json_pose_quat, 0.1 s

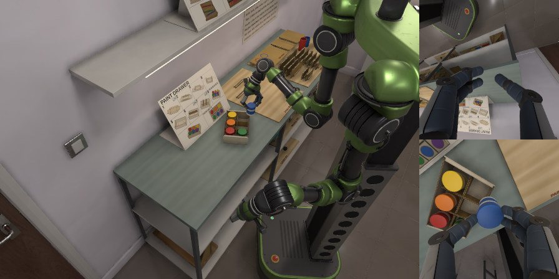R 345 -389 1008, -5 -4 -100, -85 -52 6, 38, tips 0 -27 144, 12 28 147, -12 27 146. L 395 301 1076, 15 -35 -93, 86 50 -5, 20, tips 0 19 145, 12 -18 147, -12 -18 147. Base. Camera 458 840 2062, 6 -67 -74, -100 -7 -2
{"right": {"position": [0.345, -0.389, 1.008], "rotation": [0.028, 0.871, -0.490, -0.014], "gripper": 0.038, "thumb": [0.000, -0.027, 0.144], "index": [0.012, 0.028, 0.147], "middle": [-0.012, 0.027, 0.146]}, "left": {"position": [0.395, 0.301, 1.076], "rotation": [0.153, 0.486, 0.852, -0.118], "gripper": 0.020, "thumb": [0.000, 0.019, 0.145], "index": [0.012, -0.018, 0.147], "middle": [-0.012, -0.018, 0.147]}, "base": [0.000, 0.000, 0.000]}

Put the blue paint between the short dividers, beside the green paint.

{"right": {"position": [0.380, -0.342, 1.002], "rotation": [0.023, 0.907, -0.421, -0.013], "gripper": 0.023, "thumb": [0.000, -0.003, 0.135], "index": [0.012, 0.008, 0.141], "middle": [-0.012, 0.007, 0.140]}, "left": {"rotation": [0.154, 0.486, 0.852, -0.119], "thumb": [0.000, 0.019, 0.146], "index": [0.012, -0.019, 0.147], "middle": [-0.012, -0.018, 0.146]}, "base": [0.000, 0.000, 0.001]}
